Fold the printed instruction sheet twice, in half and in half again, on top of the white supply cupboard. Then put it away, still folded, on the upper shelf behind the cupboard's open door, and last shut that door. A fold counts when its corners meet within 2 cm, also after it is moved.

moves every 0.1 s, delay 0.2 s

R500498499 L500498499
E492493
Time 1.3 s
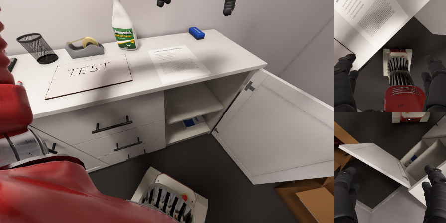C554 R617518306500600500411500545126t518426647i518574647m482574647r482426647e613482227 L516517332500600500589500455126t518574647i518426647m482426647r482574647e439480318 E527554

R499499499 L499499499 E474477
E457462
E455461
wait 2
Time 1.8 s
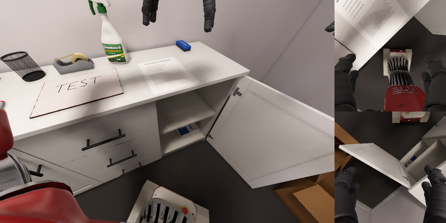C547 R606521320500600500405500533126t518426647i518574647m482574647r482426647e612484241 L502520332500600500595500467126t518574647i518426647m482426647r482574647e427483308 E519547

hold
hold
hold
hold
hold
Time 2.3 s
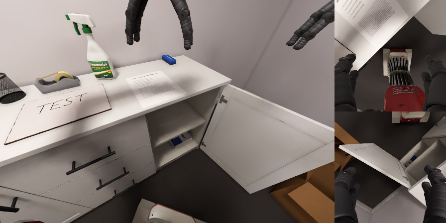C544 R601522325500600500404500528126t518426647i518574647m482574647r482426647e612485247 L497521332500600500596500472126t518574647i518426647m482426647r482574647e423484303 E516544

R489502501503496506500t500503500i500498500m500498500r500502500e511510499 L499507510500505500500t500497500i500503500m500503500r500497500
R479506502507492512500t500506500i500494500m500494500r500506500e520517497 L498515521500510500500t500496501i500506502m500506502r500493502
R475509503508491514500t500509500i500491500m500491500r500509500 L498519526500512500500t500485504i500523505m500523505r500477505
R474507502508491514500t500510500i500490500m500490500r500510500 L497517524500513500500t500499500i500501500m500501500r500499500
R472505500508492515500t500509500i500490500m500490500r500510500 L496516523501512500500t500491502i500513503m500513503r500487503
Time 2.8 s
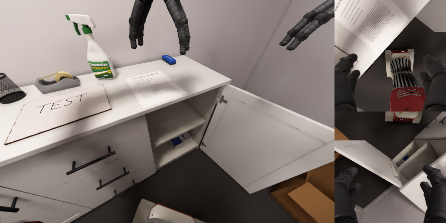C544 R593525326486599507403485518119t518432647i518567647m482567647r482433647e618490245 L496527339500600499592500461118t518568648i518434649m482434649r482566649e423488307 E516544

R473507501507493516500t500507500i500490500m500490500r500511500 L497517524501512500500t500506498i500490497m500490497r500511497
R474507501507494516500t500505500i500489500m500489500r500511500 L498517523500512500500t500505498i500492497m500492497
R472506500507496517500t500505500i500489500m500489500r500511500 L498517523500511500500
R471505499507497517500t500506500i500489500m500489500r500511500 L498516522501511500500r500504498
R471505499507498518500t500507500i500489500m500489500r500511500 L498515521501511500500e505509507
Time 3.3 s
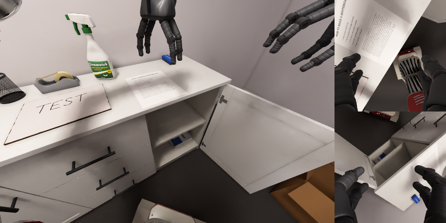C544 R577529327457589517410456502091t518444647i518551647m482551647r482449647e626499242 L495537352500600499581500441123t518570647i518431647m482431647r482569648e425496313 E516544

R472505500507500518500t500508500i500489500m500489500r500511500 L497515521500510500500
R473505499506502518500t500508500i500489500m500489500r500511500 L498514520500510500500
R472505499505503518500t500509500i500489500m500489500r500511500 L498514518501510500500
R472506499504505517500t500509500i500488500m500488500r500512500e510515492 L498513518501509499500
R473506499503507516500t500509500i500488500m500488500r500512500 L498511517500508499500
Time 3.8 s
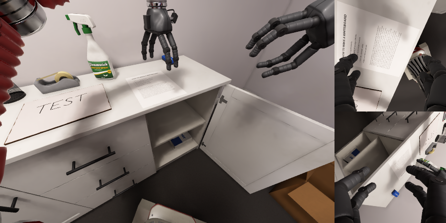C544 R562531328433569526427431496065t518455647i518537647m482537647r482464647e633507239 L494545363500600499569500427125t518571647i518430647m482430647r482570647e428501317 E516544

R473506499503509516500t500509500i500488500m500488500r500512500 L498511516500508500500
R473508500502511515500t500510500i500494500m500494500r500506500 L498510515501508500500
R474509500500512513500t500511499i500495499m500495499r500505499 L498510514501507500500
R475510500498514511500t500511499 L498509513501507500500
R476511501497515510500t500503499i500494498m500494498r500506498e493480498 L499508512500506500500
